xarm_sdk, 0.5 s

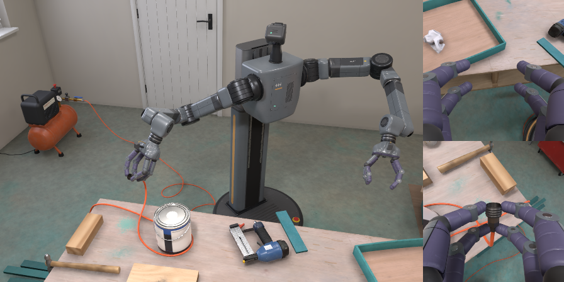R 106 -828 998, 4 -63 -77, -97 -21 12, 21, tips 23 -19 175, 22 21 174, -22 11 175, -22 -14 175. L 731 31 996, 43 -60 -67, -81 -59 0, 78, tips 22 48 176, 22 -49 176, -22 -49 176, -22 49 176. Camera 1422 -1269 2047, -71 45 -54, 55 84 -1
right.set_servo_cartesian([105.7, -828.2, 997.7, 171.2, -38.4, -72.3])
right.set_gripper_position(120)
right.move_thumb(22.5, -19.2, 174.8)
right.move_index(22.1, 21.3, 174.5)
right.move_middle(-22.1, 11.4, 174.5)
right.move_ring(-22.1, -13.6, 175.4)
left.set_servo_cartesian([730.6, 30.8, 996.1, 179.7, -47.9, -54.0])
left.set_gripper_position(441)
left.move_thumb(22.1, 48.4, 176.1)
left.move_index(22.1, -49.2, 176.2)
left.move_middle(-22.1, -49.1, 176.2)
left.move_ring(-22.1, 49.3, 176.3)

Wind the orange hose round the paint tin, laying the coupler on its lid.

right.set_servo_cartesian([178.4, -725.9, 989.6, 167.0, -31.8, -53.6])
right.set_gripper_position(38)
right.move_thumb(22.5, 16.6, 154.9)
right.move_index(22.1, -28.5, 143.7)
right.move_middle(-22.1, -36.6, 140.6)
right.move_ring(-22.1, 37.1, 139.6)
left.set_servo_cartesian([730.4, 31.1, 995.9, 179.7, -47.9, -54.0])
left.set_gripper_position(438)
left.move_thumb(22.1, 48.2, 176.0)
left.move_index(22.1, -49.6, 176.2)
left.move_middle(-22.1, -49.3, 176.1)
left.move_ring(-22.1, 49.5, 176.3)
